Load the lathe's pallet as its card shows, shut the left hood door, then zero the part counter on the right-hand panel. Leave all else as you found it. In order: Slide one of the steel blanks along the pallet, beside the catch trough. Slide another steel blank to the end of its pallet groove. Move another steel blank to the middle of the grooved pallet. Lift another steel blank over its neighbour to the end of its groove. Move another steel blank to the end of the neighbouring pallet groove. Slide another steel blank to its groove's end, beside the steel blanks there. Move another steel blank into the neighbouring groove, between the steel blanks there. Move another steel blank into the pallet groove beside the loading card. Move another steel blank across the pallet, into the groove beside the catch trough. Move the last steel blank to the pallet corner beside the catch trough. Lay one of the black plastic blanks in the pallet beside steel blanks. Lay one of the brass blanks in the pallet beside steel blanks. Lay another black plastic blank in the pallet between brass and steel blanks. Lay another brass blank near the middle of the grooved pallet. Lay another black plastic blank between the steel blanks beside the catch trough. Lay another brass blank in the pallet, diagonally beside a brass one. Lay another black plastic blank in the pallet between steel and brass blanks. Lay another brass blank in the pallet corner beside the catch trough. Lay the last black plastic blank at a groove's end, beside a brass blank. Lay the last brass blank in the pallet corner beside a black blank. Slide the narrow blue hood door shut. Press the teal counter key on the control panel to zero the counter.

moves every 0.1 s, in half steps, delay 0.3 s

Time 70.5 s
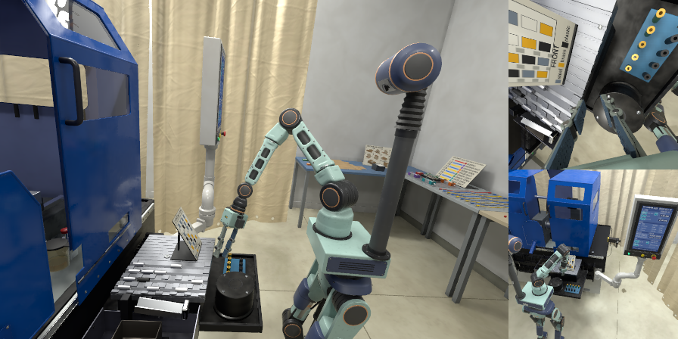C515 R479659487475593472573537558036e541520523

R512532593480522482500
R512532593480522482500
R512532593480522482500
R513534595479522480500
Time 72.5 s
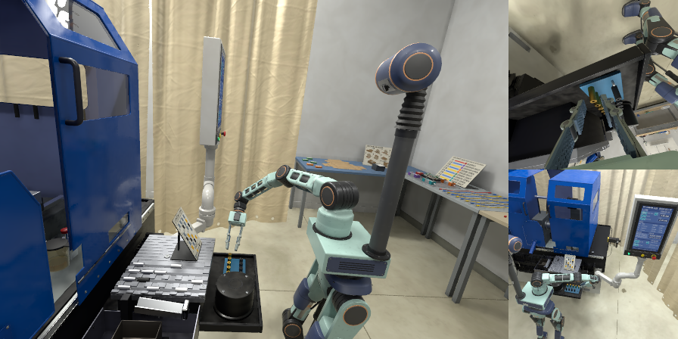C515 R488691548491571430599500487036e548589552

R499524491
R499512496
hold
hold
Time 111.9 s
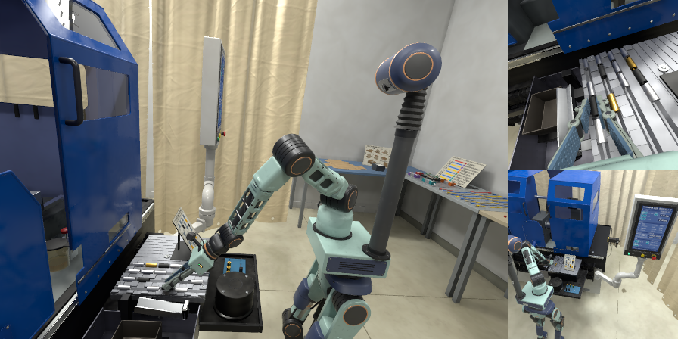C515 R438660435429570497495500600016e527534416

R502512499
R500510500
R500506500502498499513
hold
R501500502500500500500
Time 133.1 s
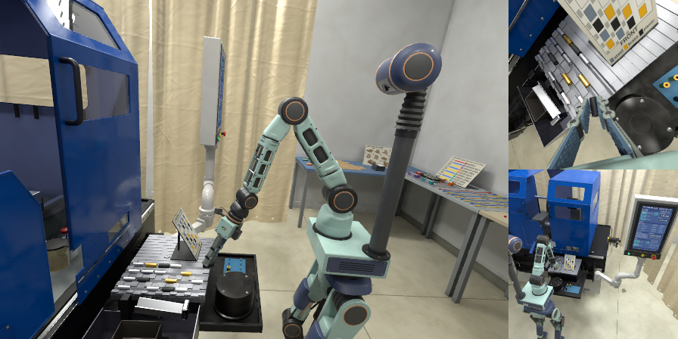C515 R466651457453588490530526592016e530507461

R462510475522480521500
R463510474522480521500
R468518478519480521500
R474528484517484518500
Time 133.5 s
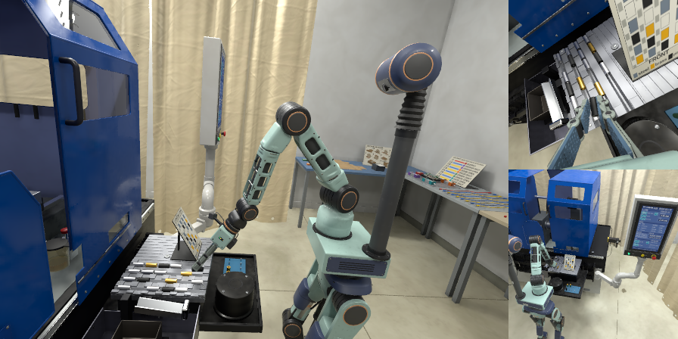C515 R458652451440580495510514599016e528515442

R483534490509490510500
R494530494
R500520500501500502500
R501510502
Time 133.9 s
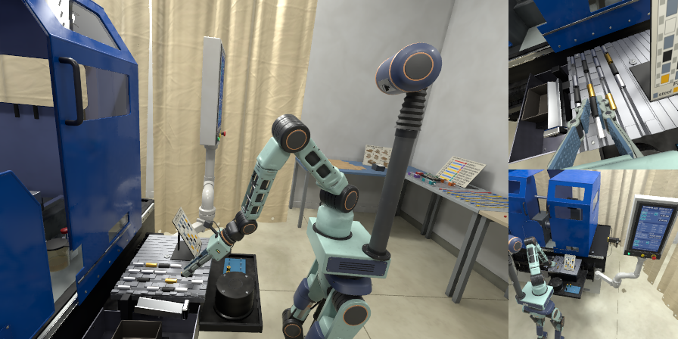C515 R451656447430571496496501600016e524525429

hold
hold
R500506500
R500512500501500497500
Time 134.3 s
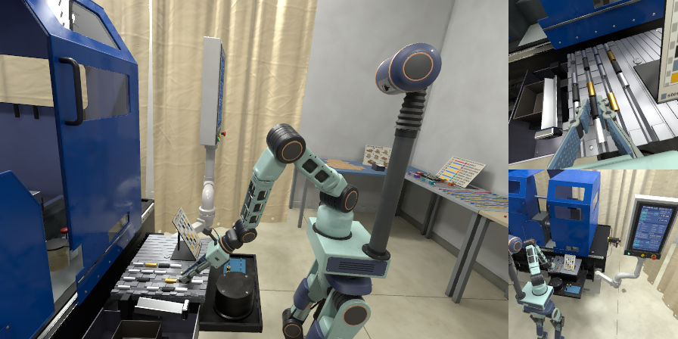C515 R450660446429570497495500600016e523528428

R498510501
R498506501500500500513
hold
hold
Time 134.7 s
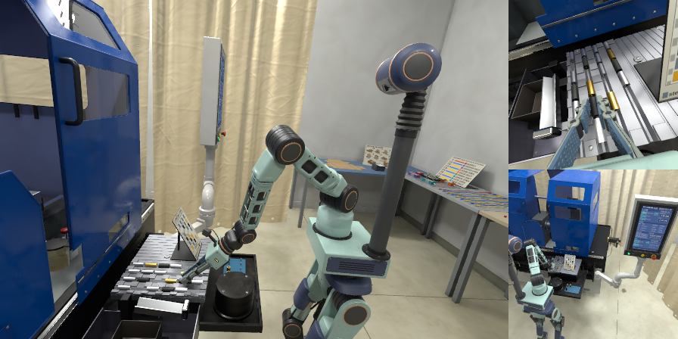C515 R450662447430571497495500600016e522529428

hold
R500498500
R500488500
R503478501499500498500
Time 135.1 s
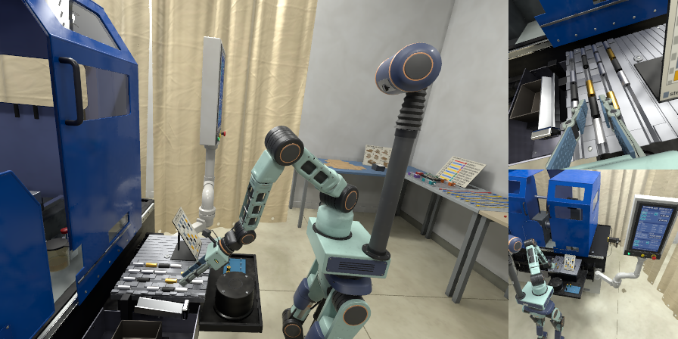C515 R450662447429571497495500600030e522530428

R513470508493506493500
R523470516487514487500
R531478520482518481500
R536488524480520477500
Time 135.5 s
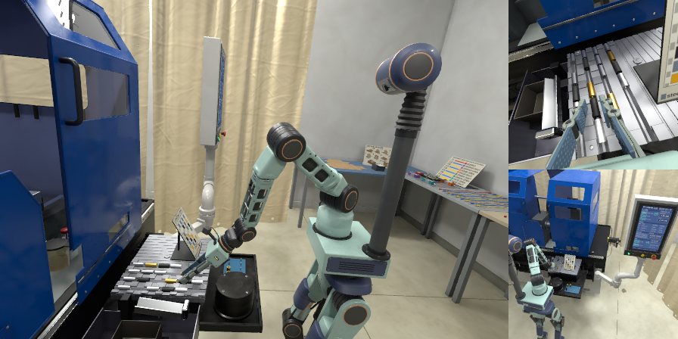C515 R451658447431572497497502600030e524525431

R537492526480522477500
R538494525478522479500
R538494525478520479500
R536496529480520477500
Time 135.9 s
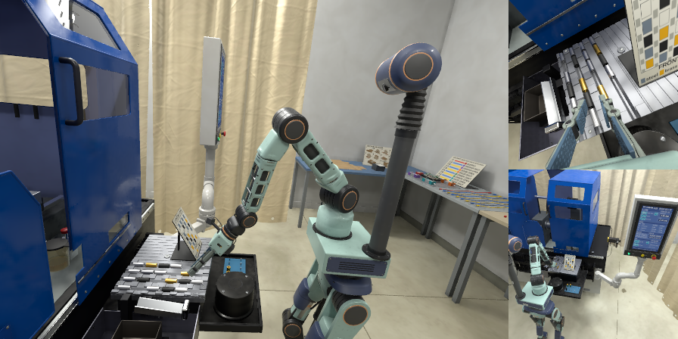C515 R459654453442581496514515598030e527514446

R533498531480522477500
R533500531478522479506
R532502536478520479500
R530506540477520477500
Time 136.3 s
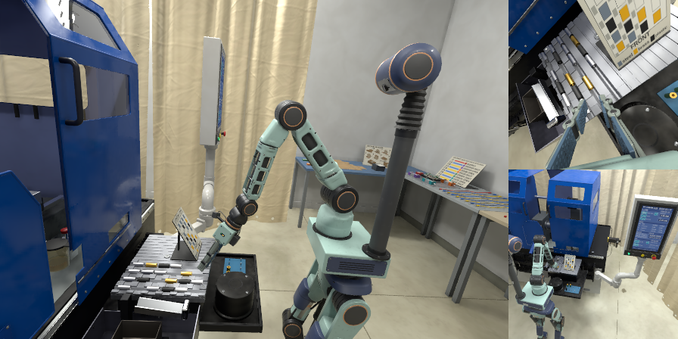C515 R467654459455589491534526590030e528508464

R526508543478520479500
R523510545479520480500
R521514549478520479500
R518518555478522479500e534556643
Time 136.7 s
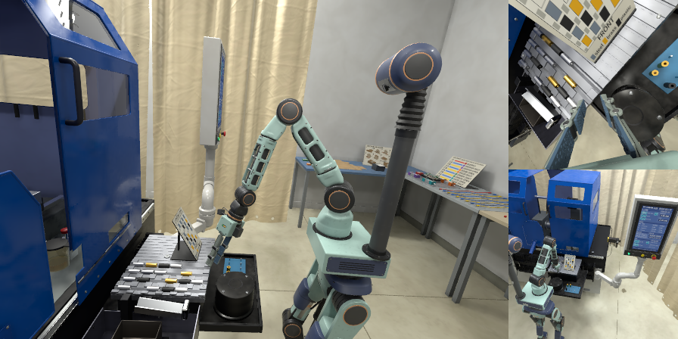C515 R474655468468593483552533579036e531509492

R515522562478522479500e538564631
R513524566478522479500
R513526566477522480500
R513530569477522480500
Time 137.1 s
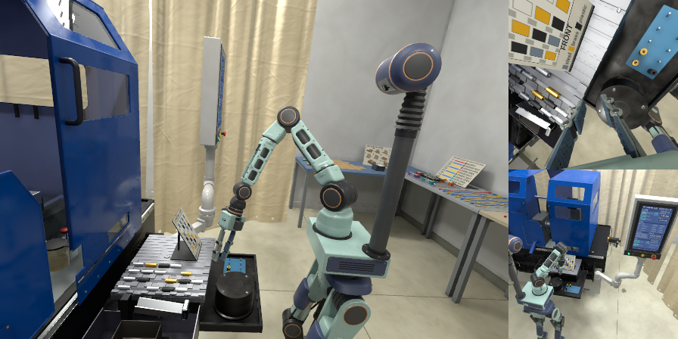C515 R478658480479594473570534563036e538520521

R513530569479522480500
R513530569481522479500
R515530569481522479500
R514530568481520479500e524568542
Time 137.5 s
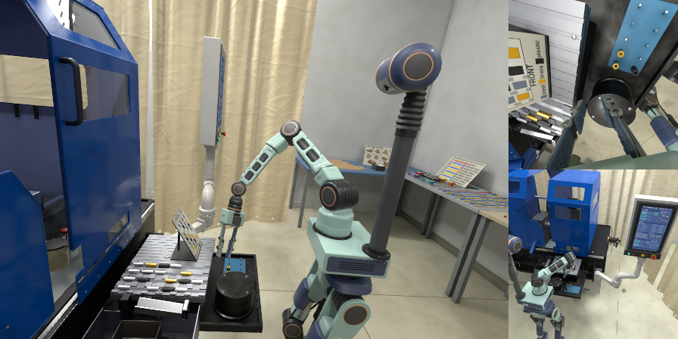C515 R481664493488591461583531547036e545532536

R512532564481520479500
R510538558479522480500
R510546551479522480500
R509552542480522477500
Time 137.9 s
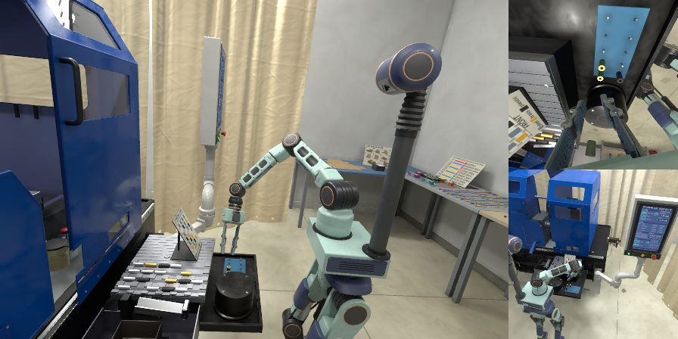C515 R485671510495585447594521526036e552551549

R505560533481522479500
R502562521482520481500
R502550513487514485500
R500534507493510490500
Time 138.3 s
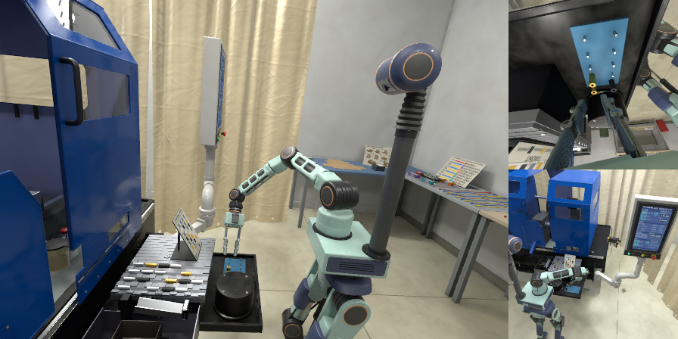C515 R487683519499576435599508507036e550569553

R501518504498506497500
R500506500500502500500
R498500501
hold
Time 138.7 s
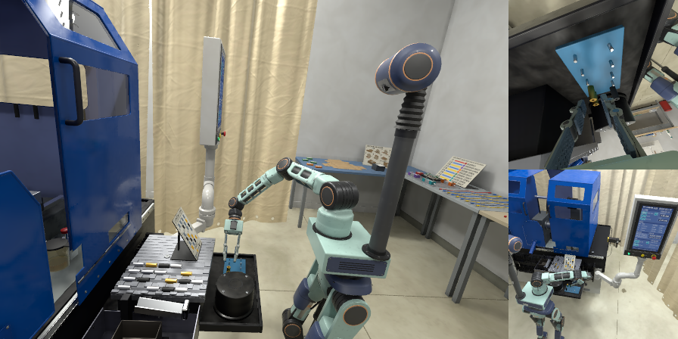C515 R487691521499571429600500498036e548580552

R500502500
R500516493
R500534486e496528498
R498540482e495534496
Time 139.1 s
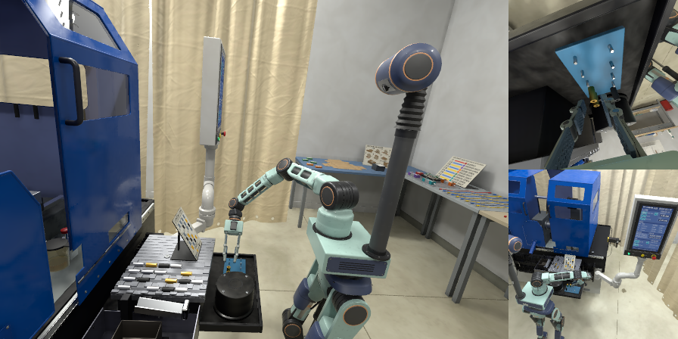C515 R487691521499571429600500498036e548580552

R499538484500500500491e494528494
R499526491e495520496
R499512496
hold
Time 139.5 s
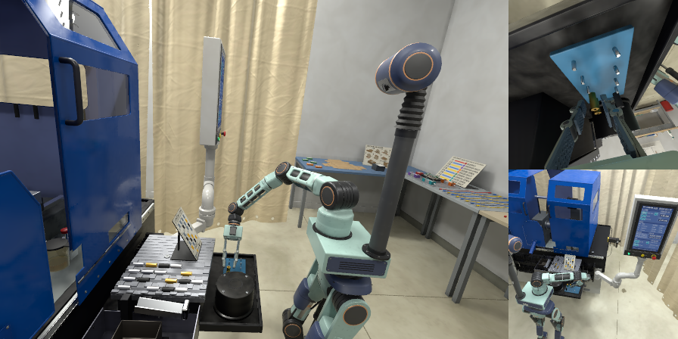C515 R487699518499571429600500498036e547586551

hold
hold
R500500500500500500473
hold
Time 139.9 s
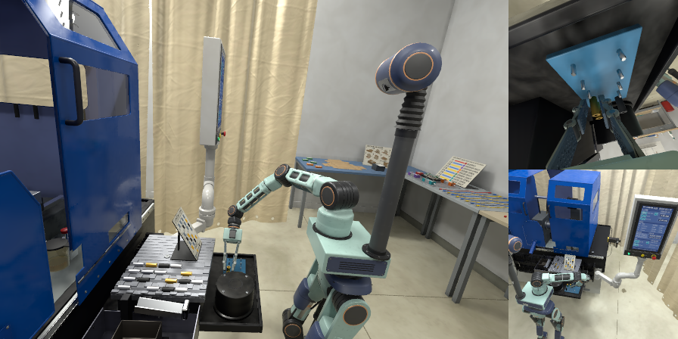C515 R487700517499571429600500498027e547587551

hold
hold
hold
hold
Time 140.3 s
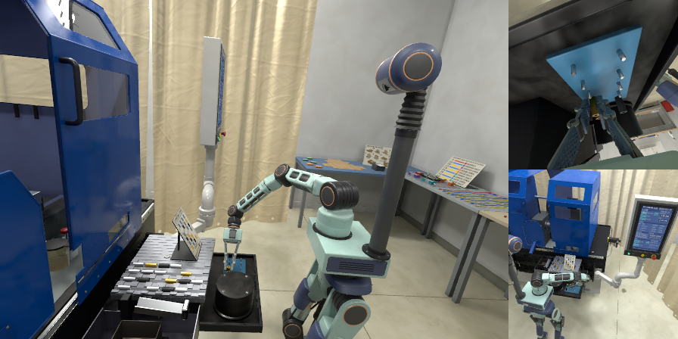C515 R487700517499571429600500498017e547587551

hold
R500492500
R500484500
R500470500
R500462500
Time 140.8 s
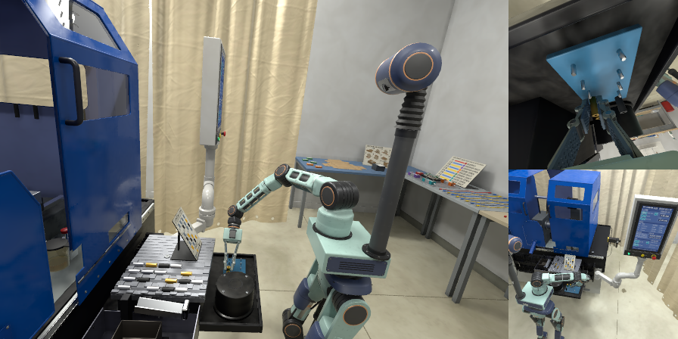C515 R487700517499571429600500498017e547587551

R500472500
hold
hold
hold
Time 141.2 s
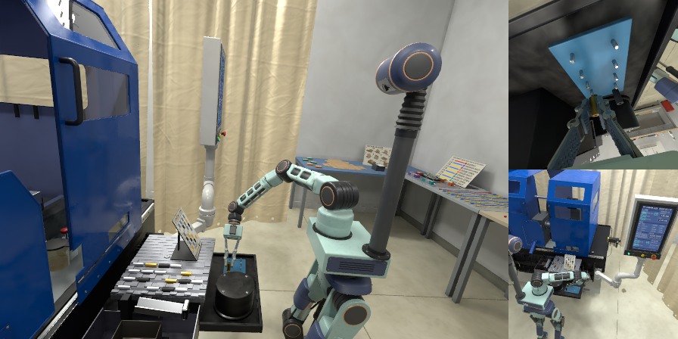C515 R487693517499571430600500498017e548581552

R502488499502496503500
R501474497507492507500
R499450496512488511500
R498432489516484516500
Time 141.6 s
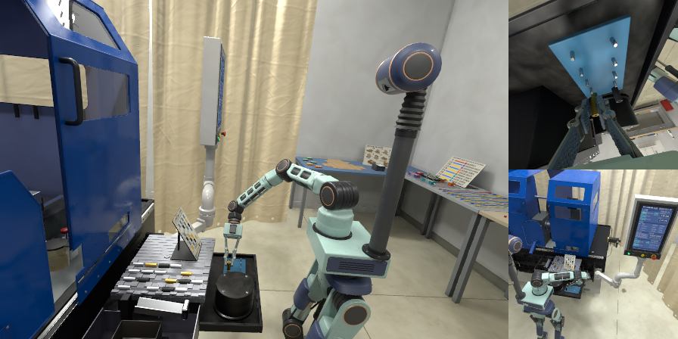C515 R487692517499571430600501499017e548580552

R497428481519480521500e518408495
R495434467519478521500e514414488
R493444454521476520500e504420481
R489452440519476521500
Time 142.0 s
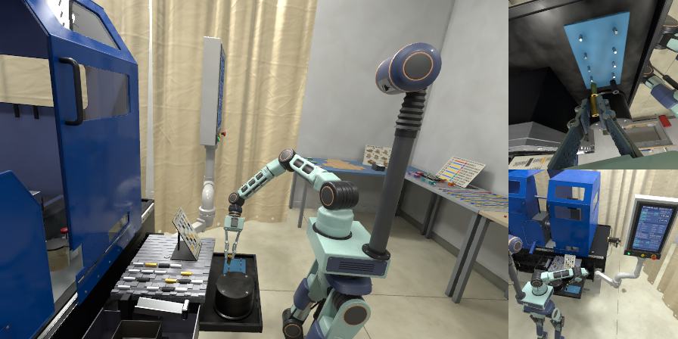C515 R486679514497579439598513512017e551562552

R487460431519478521500
R488466426519478521500
R488466421519478521500
R488466421519478521500
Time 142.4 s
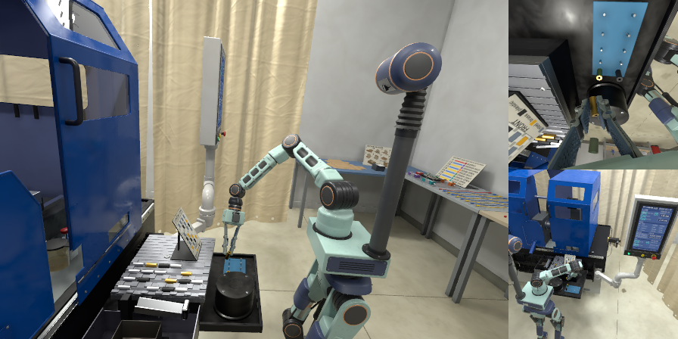C515 R484668502493587452592525532017e550545546

R489466423519478521500
R489468423519478521500
R490468425521480520500
R489468423522478521500
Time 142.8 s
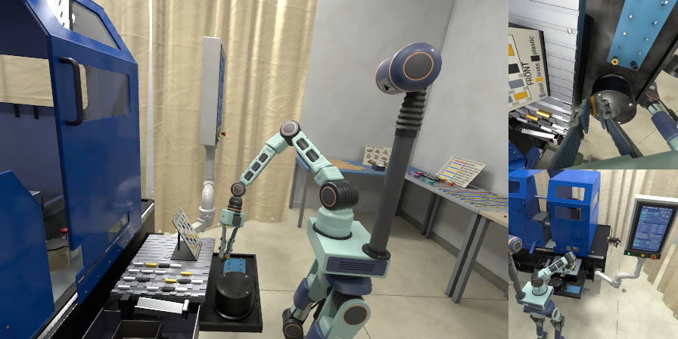C515 R481661485486592464580533551017e542528532

R488474429522478521500
R487480434521478520500
R486484444519480521500
R486488454518480519500
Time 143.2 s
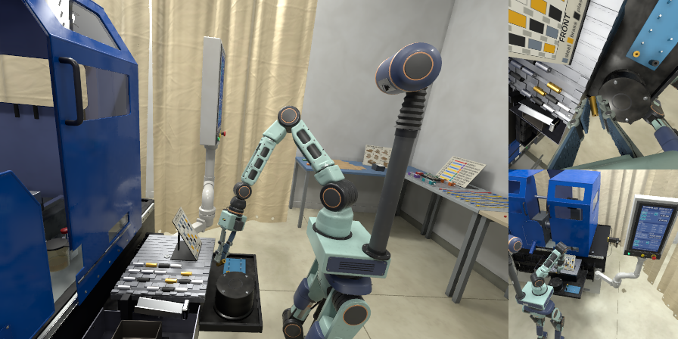C515 R478654468475594476564535569017e535513506

R486490458518480519500
R485494460520482518500e501488369
R483496461521480520500e504498377
R481498462523480523500e506506385
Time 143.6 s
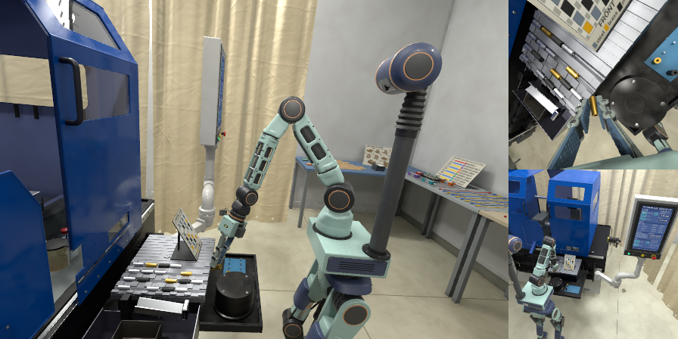C515 R475652457464592484547533582017e532506478

R483502464523480523500
R482504466522478521500
R482504466522478521500
R481506469522478521500
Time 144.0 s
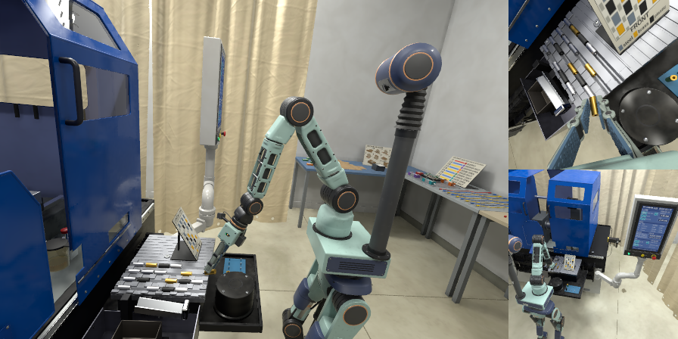C515 R471651449451587491528525593017e533507453

R481508469523478523500
R483510471520478523500
R483516475519482521500
R485528478517484518500
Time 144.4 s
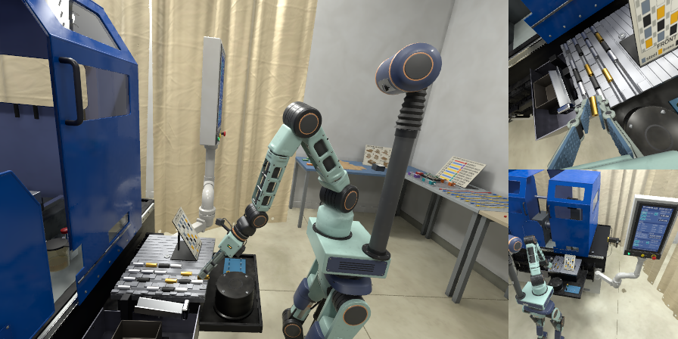C515 R466652441439579496508512599017e534513434

R492532484511488512500
R497530495
R500522500
R501510502
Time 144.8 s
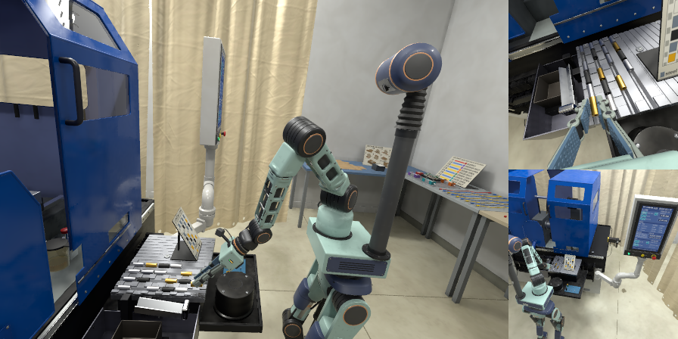C515 R463657436429571496495500600017e533524420

hold
hold
R499504498502502499500
R499510498
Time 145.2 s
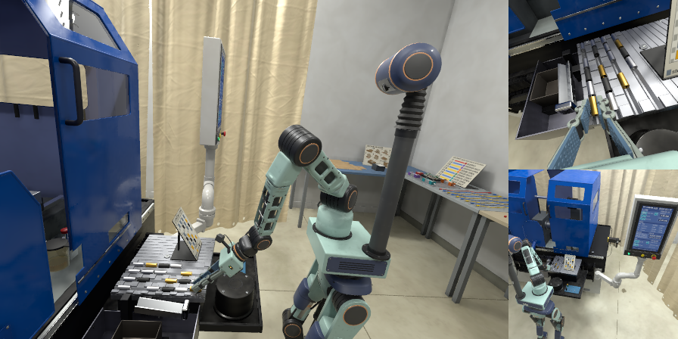C515 R463660437429570496495500600017e531527419

R499508498
R500504500500500500513
hold
hold
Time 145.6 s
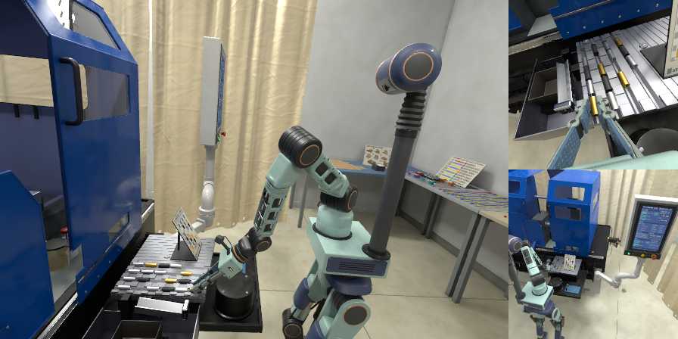C515 R463662436429571497495500600017e531529417

hold
R500498500
R500488500
R501478502499502498500
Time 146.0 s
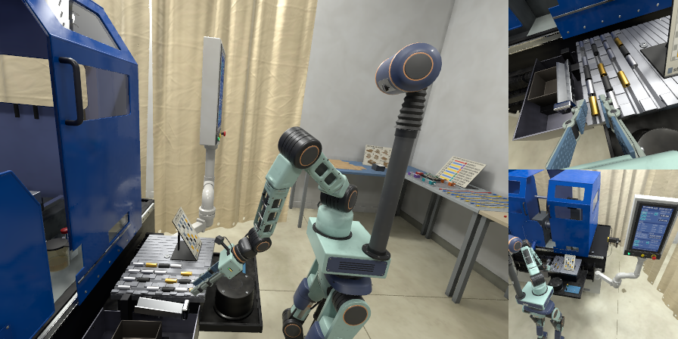C515 R463662436429571497495500600030e531529417

R507470510493508493500
R512468518485514486500
R516478523482518481500
R518488527481520479500
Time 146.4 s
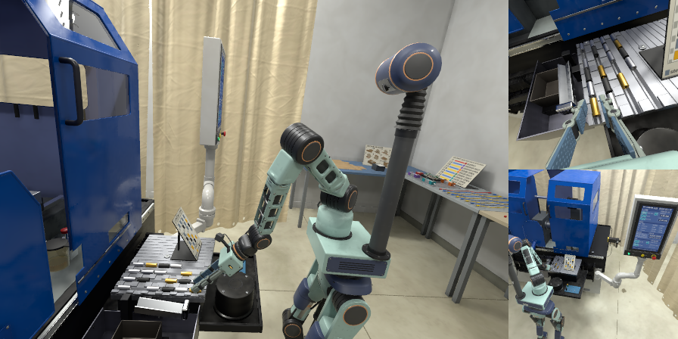C515 R464658437431572497498502600030e533523421

R519492528478522479500
R520494530478522479500
R520496533478522479500
R520498533478522479500
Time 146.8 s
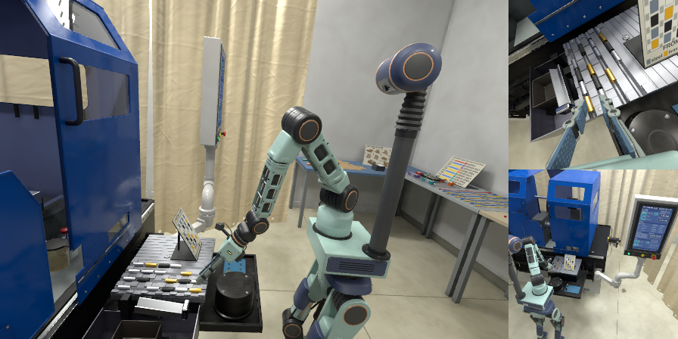C515 R468654443442581496515516598030e532513437

R521498534478520479500
R521500534478520479506
R523502538477522477500
R524504539477522477500
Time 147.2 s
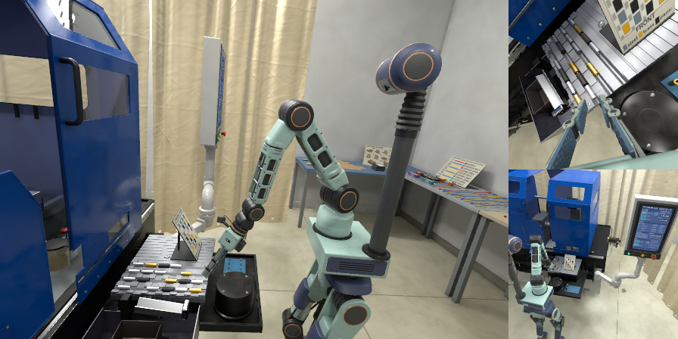C515 R472653450455589491534527590030e531507457

R525506544478520479500
R523508545479520480500
R524510549479520480500
R527516554478520479500
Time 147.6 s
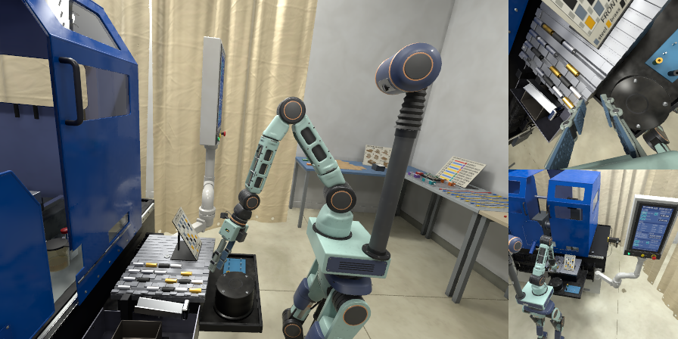C515 R478654459468593483554533578036e531508484

R530520562478522479500
R530522566478522479500e544560632
R532524568478522479500e551566625
R531526571477522480500e553566607
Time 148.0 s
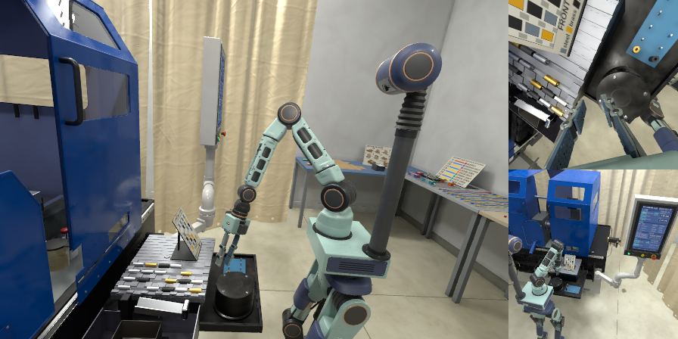C515 R484657472479594473571534562036e536515512

R532526568477522480500e553564590
R533526567478522479500e552562576
R534528569481522479500e550560563
R532528568481522479500e545558552
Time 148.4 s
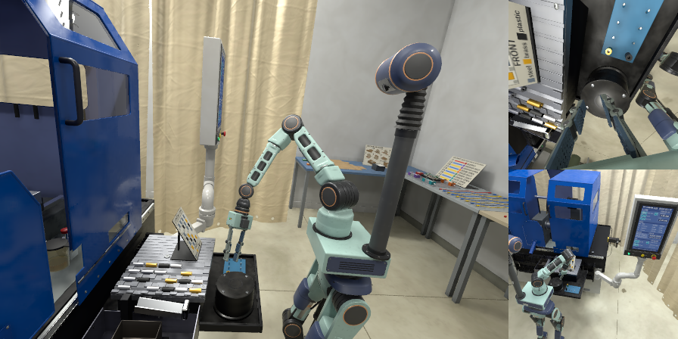C515 R491663487488591460585530543036e548529536

R531530564481522479500
R528536559479522480500
R522548550478522479500
R515558540480520477500
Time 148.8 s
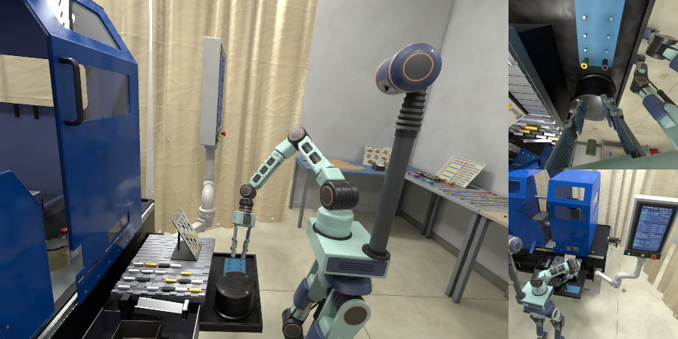C515 R498669501495585447595521524036e558543548

R510566529481520479500
R505568518483520482500
R503554512488514486500
R500536507494508492500
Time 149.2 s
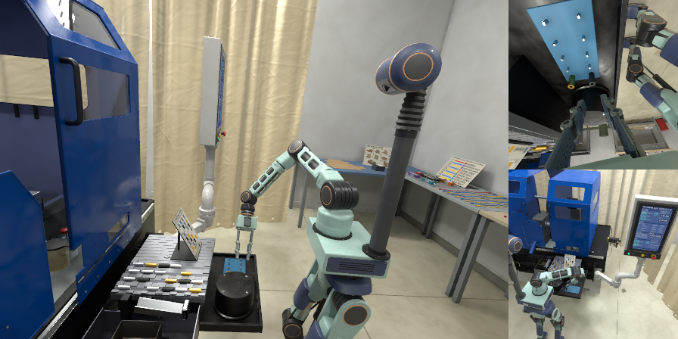C515 R502681511498575434600507505036e559561555

R499518503498504497500
hold
hold
hold
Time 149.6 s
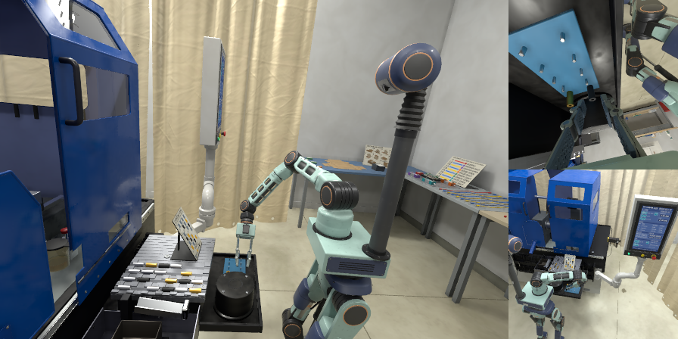C515 R503690512499571429600500498036e557571556

R498520494e498518501
R497540485e496534501
R495546482
R497538485502500499491
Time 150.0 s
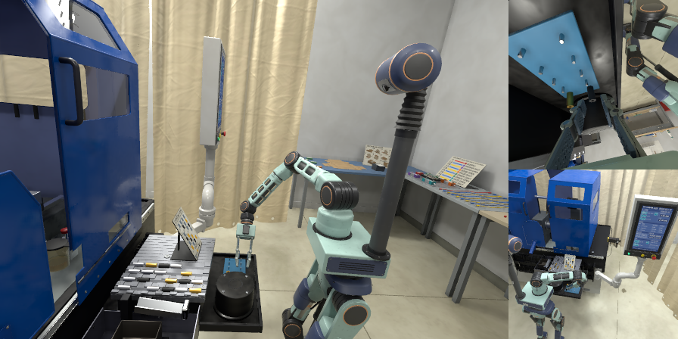C515 R503692512498571430600500498036e557572556

R498526489
R498512497
hold
R500500500
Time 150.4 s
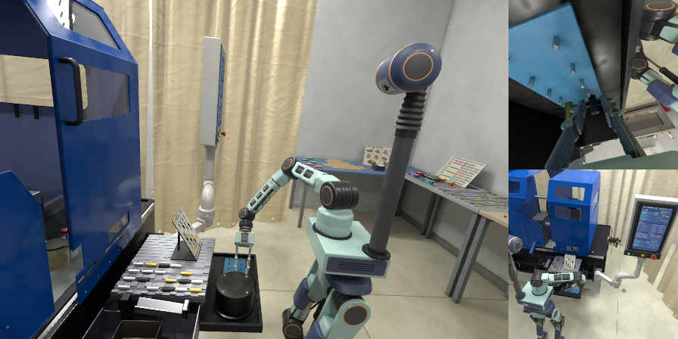C515 R502700509499571430600499498027e555579555

R500500500500500500473
hold
hold
hold
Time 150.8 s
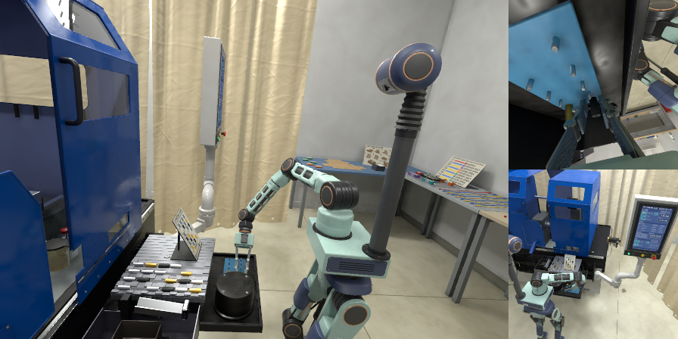C515 R502701508499571430600500498021e555579555

hold
hold
R500498500
R500490500
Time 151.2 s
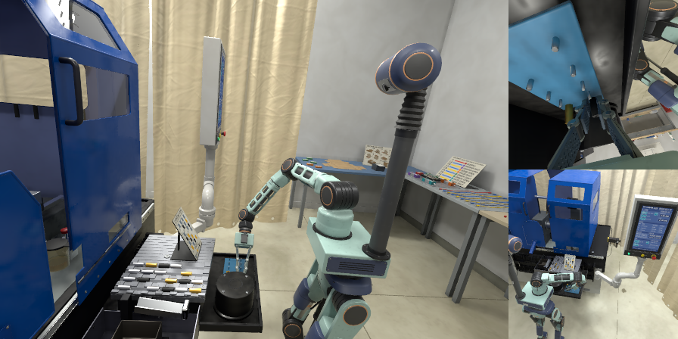C515 R502701508499571430600500498016e555580555

R500482500
R502470499
R501464497
R500474500
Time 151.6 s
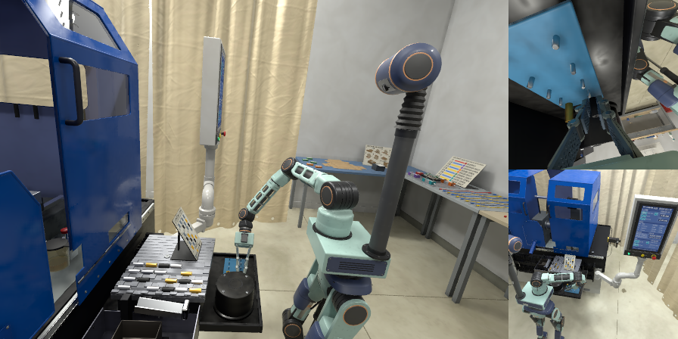C515 R502699509499571430600500498016e555578555

hold
hold
hold
R499488498502498503500
